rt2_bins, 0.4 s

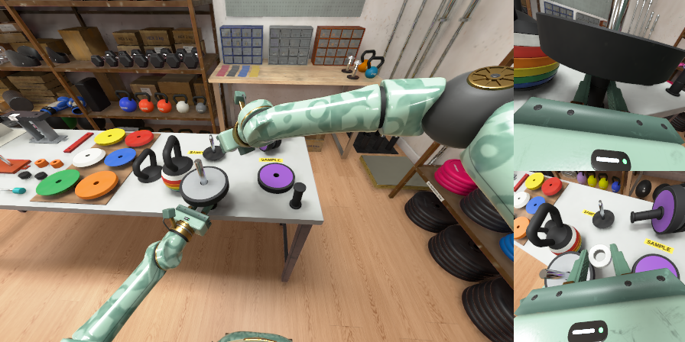R 574 115 224, 59 46 -66, 62 -78 1, 39. L 497 194 52, 94 -33 1, -33 -94 -1, 29. Base. Head 4 45. Camera 137 5 546, 71 5 -71, 7 -100 0

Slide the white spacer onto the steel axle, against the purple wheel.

0 95 129 148 128 128 128 255 128 128 128 128 128 128 252 128 128 128 128 128
